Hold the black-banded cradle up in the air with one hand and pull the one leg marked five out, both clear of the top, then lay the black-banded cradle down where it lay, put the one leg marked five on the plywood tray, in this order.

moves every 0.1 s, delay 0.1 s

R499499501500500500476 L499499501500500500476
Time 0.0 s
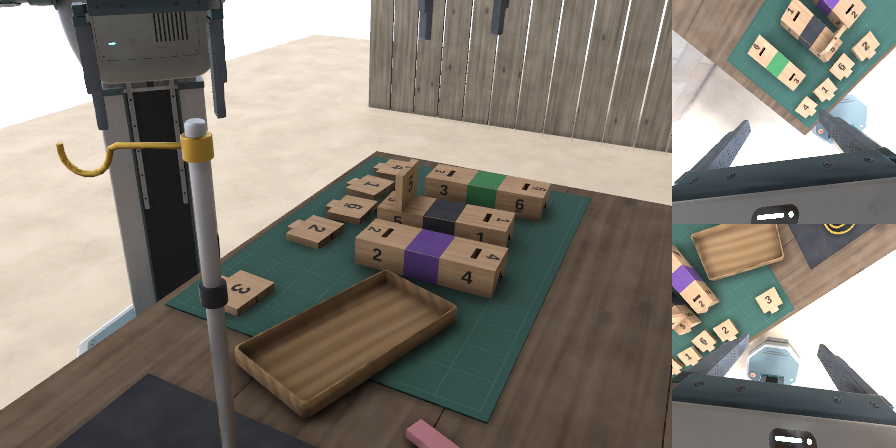C527 R447557430500600500406500467128e362498433 L555548519500600500406500467128e568506599

R502499503499499499500 L498501497500499500500
R508499507498497498500 L497504492501496501500
R519500514496493496500 L495511481502492501500e502489481
R531500521494489495500 L493518470503488502500e503486469
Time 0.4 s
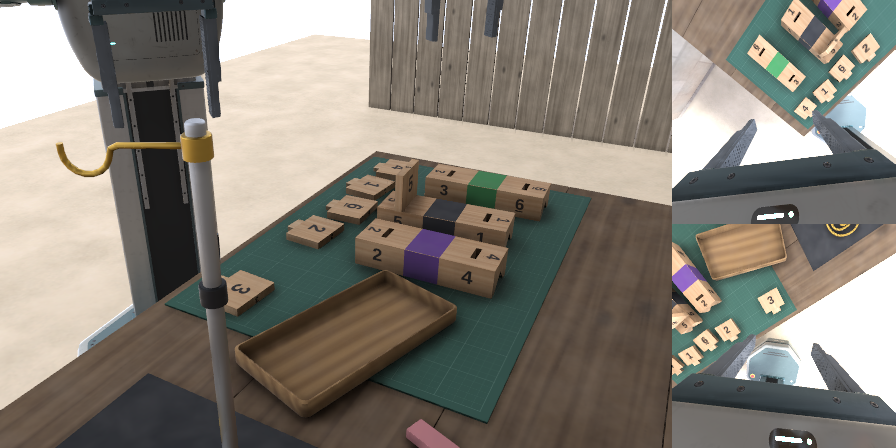C527 R449557431501600499406501465104e363498433 L554549518499600501407499464104e568505598

R542501528492486493500 L490525460504485503500e503482459
R549500533491484491500 L489529453504482504500e502481451
R552500536490482490500 L488531449504480505500e500483445
R553499538490482490500 L487532447504479505500e499489443
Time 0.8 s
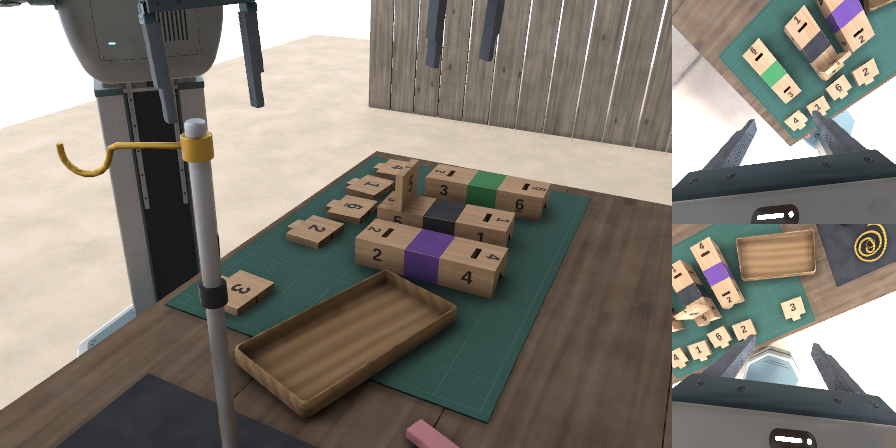C527 R464557440510599490414504450104e371498434 L552557504495600506415499448104e569499586

R554499538490482490500 L488532447504479505500e498498440
R554499538490482490500 L488532446504479504500
R554500538490482490500 L488533446504479504500
R554499538490482490500 L487532446504479504500
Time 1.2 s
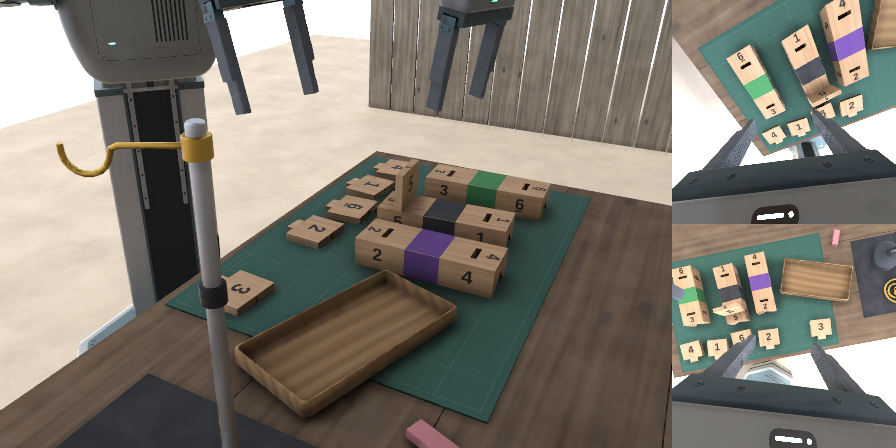C527 R483557453524595482427505431104e385497438 L548569485487599510431498428104e568496565

R552499537490482490500 L487530448503480504500
R549499536491483490500 L488528451503481504500
R540499530492486492500 L491523460502484503500
R530498522494490494500 L493517470502488502500e489506465
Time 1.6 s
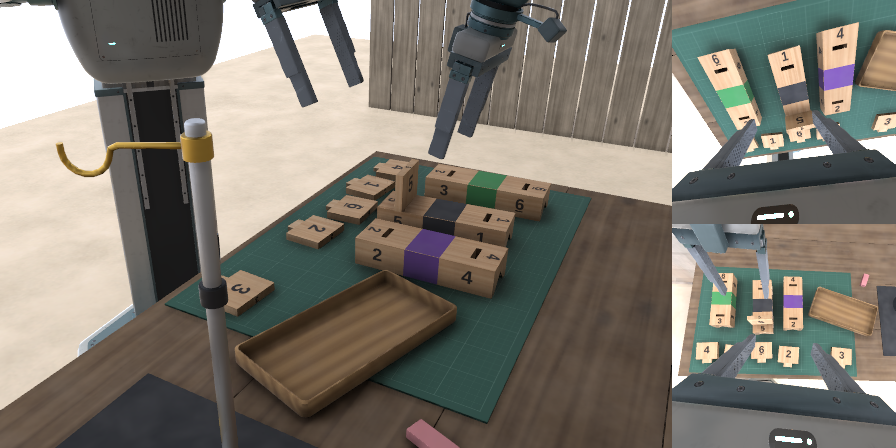C527 R502558465538590477444503417104e398498443 L544580467479597512449500414104e564498545

R518498514497494496500 L495509482501493501500
hold
L498499497499499500500
hold
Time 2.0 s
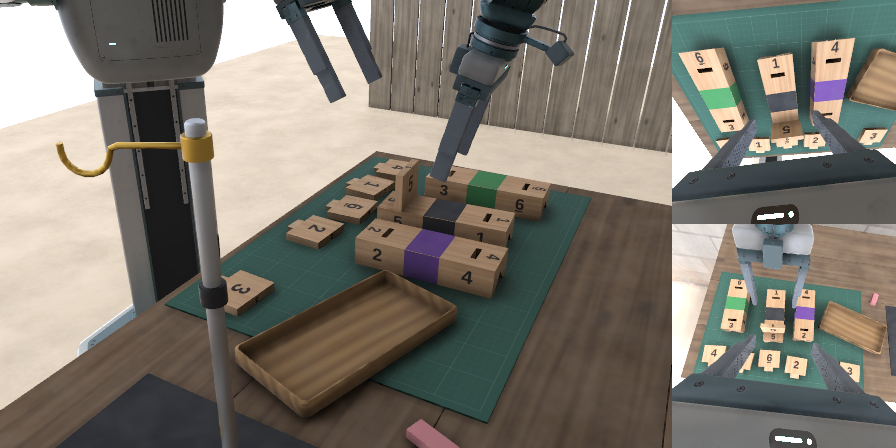C527 R508558469544587477450502413104e403498446 L542584461477597512457501410104e561500536

hold
L499499501
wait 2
R497498501 L498498501
L497497502
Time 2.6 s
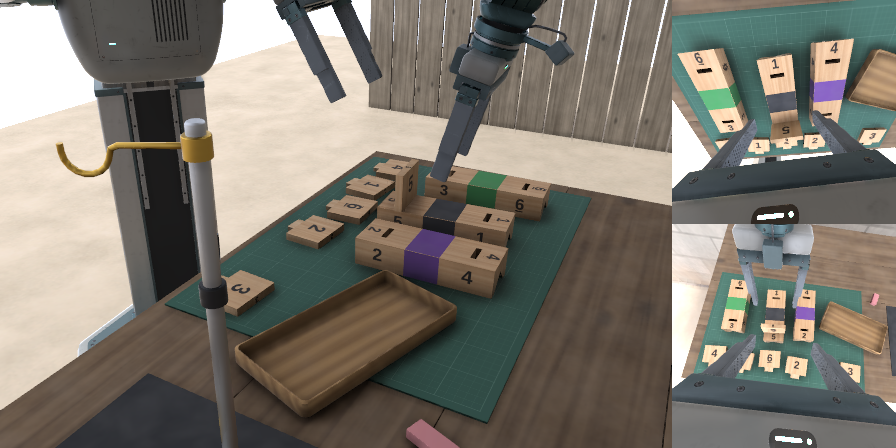C527 R508558469544587477450502413104e403499446 L542584461477597511457500410104e562500537

R497498501
hold
hold
hold
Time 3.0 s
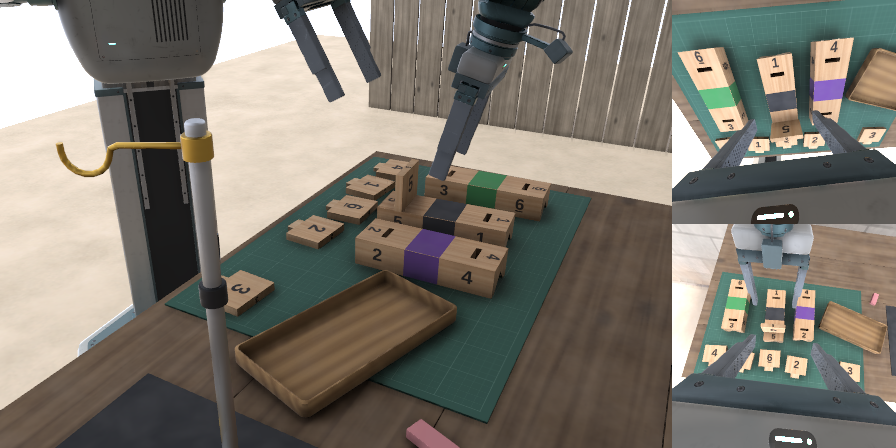C527 R508557469544587477450502413104e403498446 L542583461477597511457500410104e562500537

L497505501
L495513502
L492526504
L490537505
L489545506e501519494
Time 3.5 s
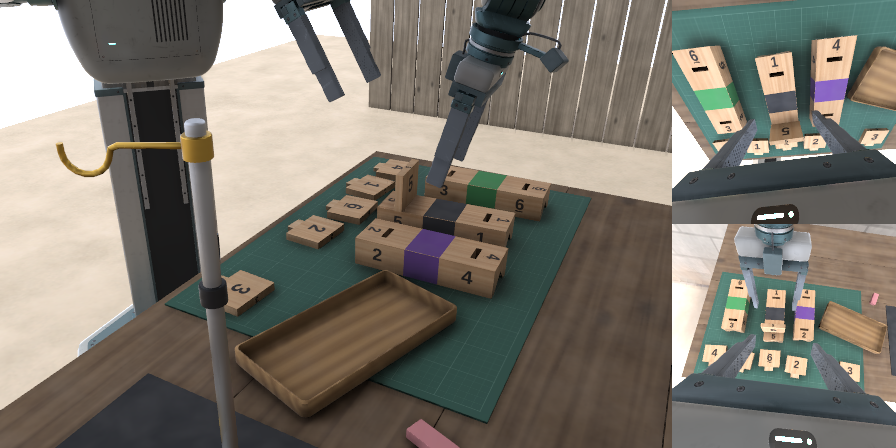C527 R508557469544587477450502413104e403498446 L541588462477597511457500410104e562501537

L488547506e500520492
L488542505e499518491
L490535504
L493523503
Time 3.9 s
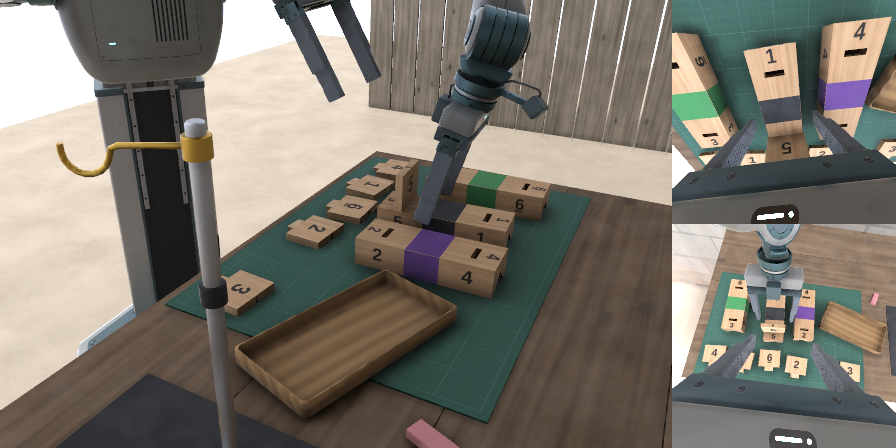C527 R508557469544587477450502413104e403498446 L537604463477597512457501410104e562508535

L495514503
hold
hold
hold
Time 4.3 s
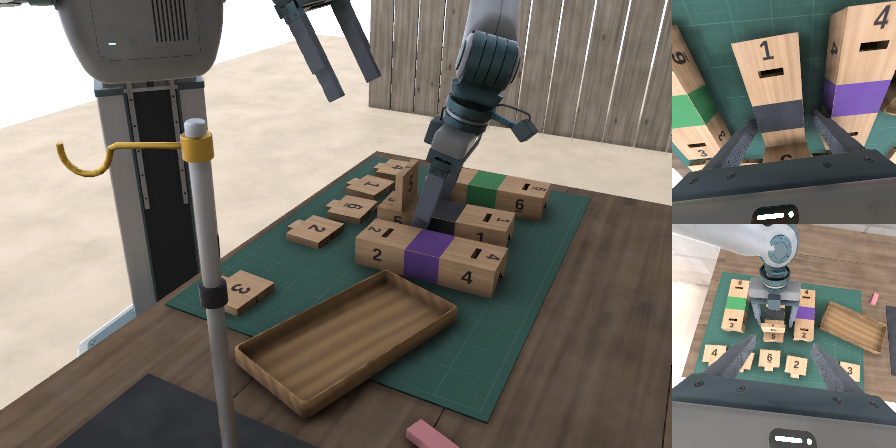C527 R508557469544587477450502413104e403498446 L536611464477597511457500410104e562511534

L499499500500500500460
L499499500500500500460
L499499501500500500460
L498499501500500500460
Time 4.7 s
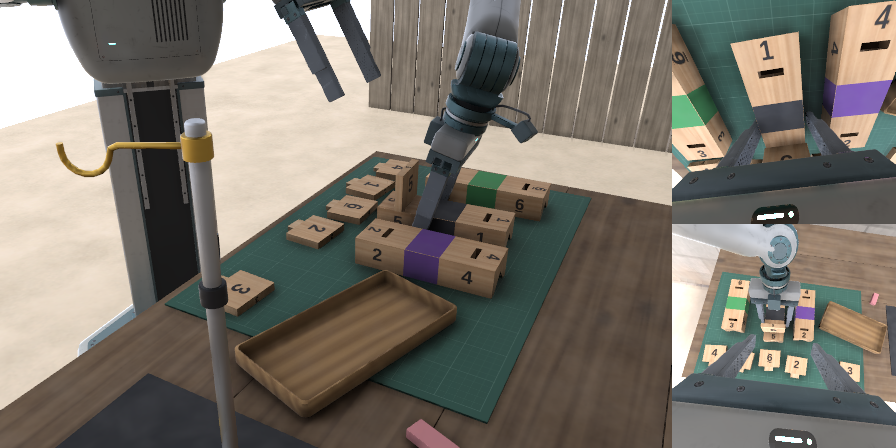C527 R508557469544587477450502413104e403498446 L536611464477597511457500410070e562511534

L498499501500500500490
L498499501500500500490
L498499501500500500490
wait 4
L499494501
R500499501499499500500 L499488501
R505503502499498499500 L499475500
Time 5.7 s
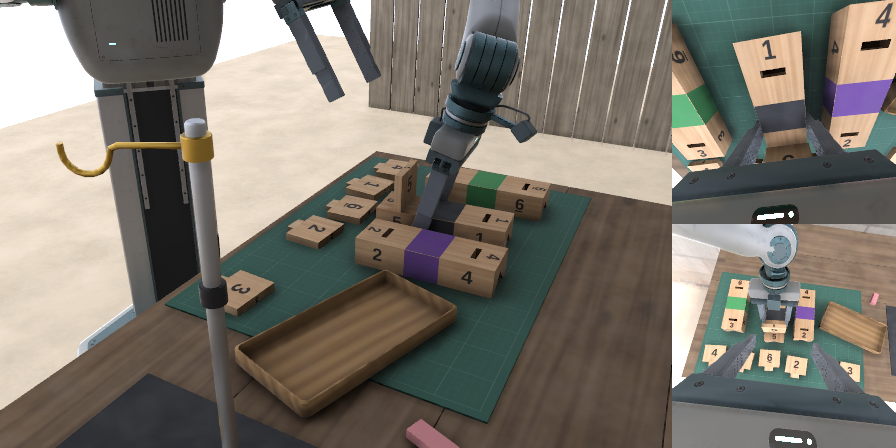C527 R508557469544587477450502413104e403498446 L536610464477597512457500410070e562511534

R511508503498497498500 L499464500
R520516505498496498500 L499454500e499480505
R527521505497495497500 L500453500e498478504
R527521505497495497500 L500460501
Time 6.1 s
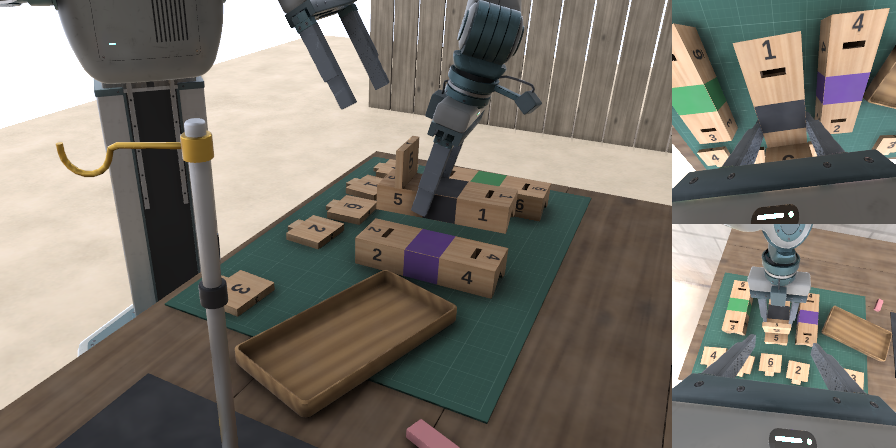C527 R513561470546586477453501412104e405500447 L536599464477597511457500410070e563507536

R522516504497496497500 L499471501
R512509503 L498483501
L498490500
hold
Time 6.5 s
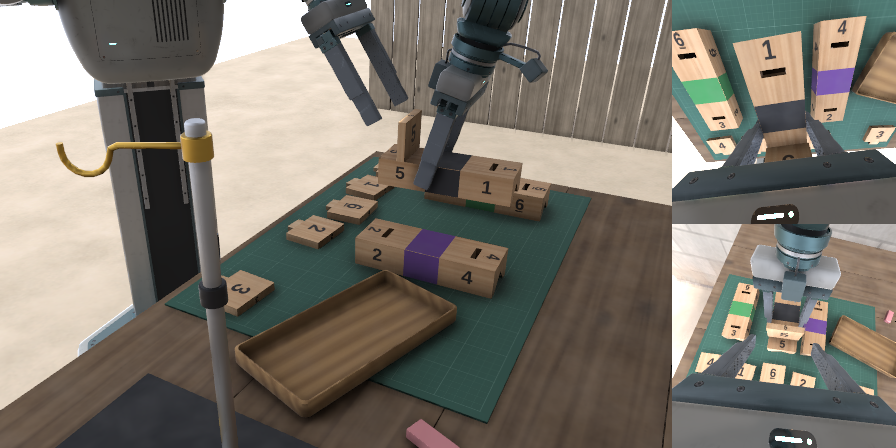C527 R520567471549584477457500410104e411505449 L536590464476597511457500410070e562501538

hold
hold
hold
R501503500
R504508498 L499498501
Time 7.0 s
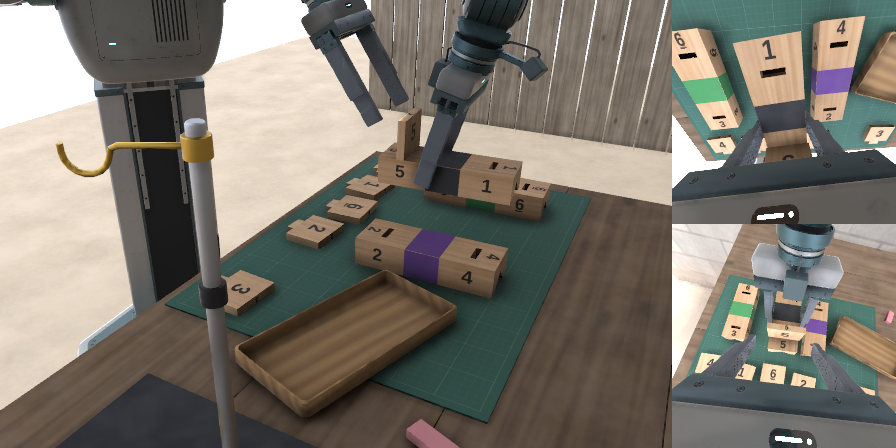C527 R520567471549584477457500410104e411506449 L536589464476596511457500410070e562501538

R508515496
R511520494
R512523494
R511521495
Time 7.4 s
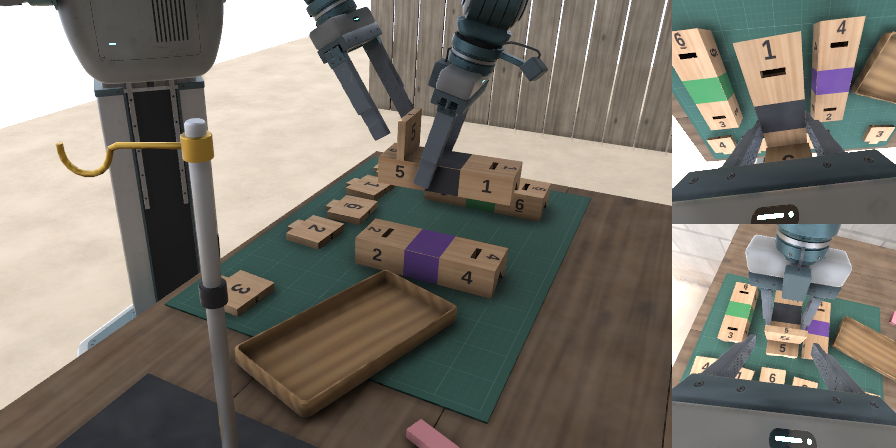C527 R524573470549584477457500410104e413509450 L536589464476597511457500410070e562501538

R508516496
R504509498
R501504500
hold
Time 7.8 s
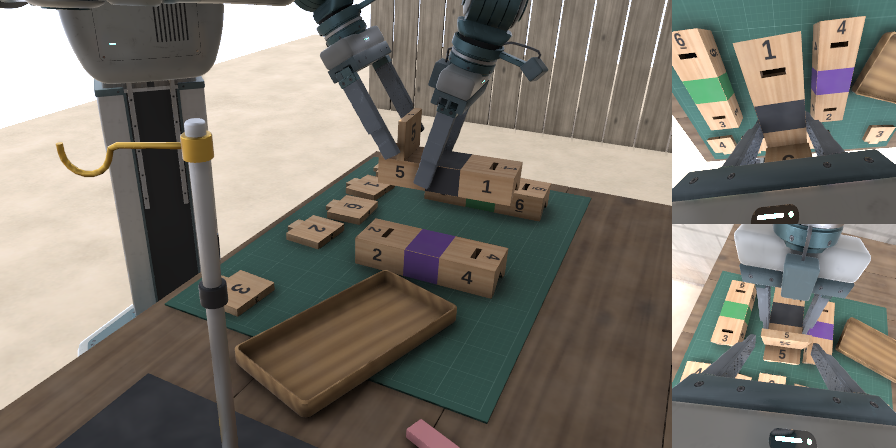C527 R527578468549584477457500410104e415513451 L536590464476596511457500410070e562501538

hold
R499499500500500500460
R499499500500500500460
R499499501500500500460
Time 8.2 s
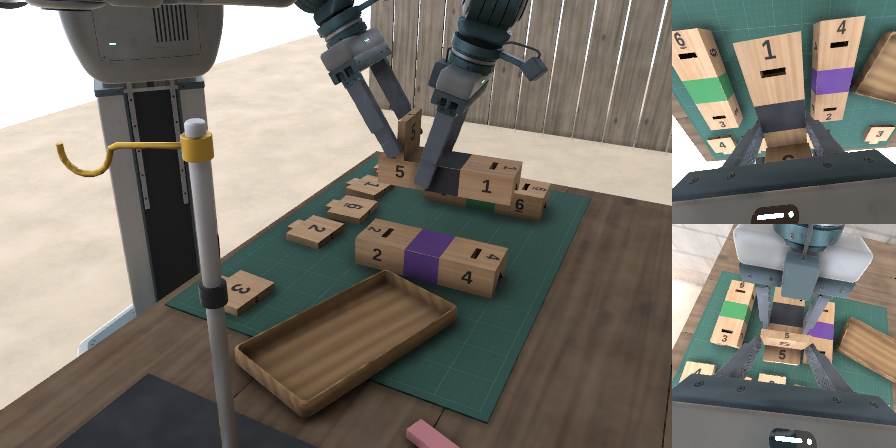C527 R527579468549584477457500410074e415514451 L536589464476597511457500410070e562501538

R498498501500500500490
R498498501500500500490
R498498501500500500490
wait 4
R499497501
R499495501
R499491501
R498487501
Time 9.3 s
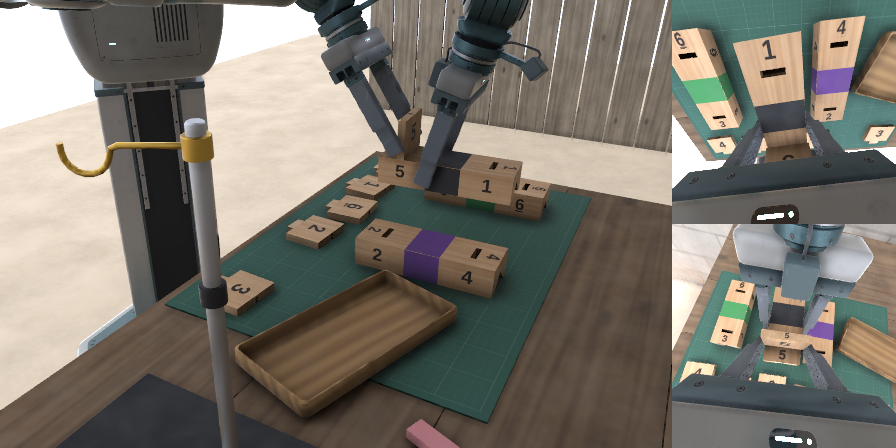C527 R527578468549584477457500410074e416513451 L536589464476596512457500410070e562501538

R498483501
R498481501
R498484501
R499488501
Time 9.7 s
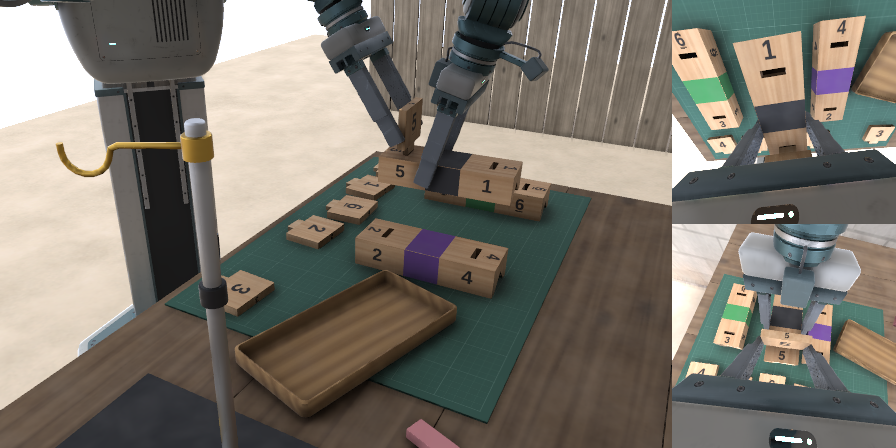C527 R527574468549584477457500410074e415511451 L536589464476596512457500410070e562501538

hold
R499496501
hold
hold
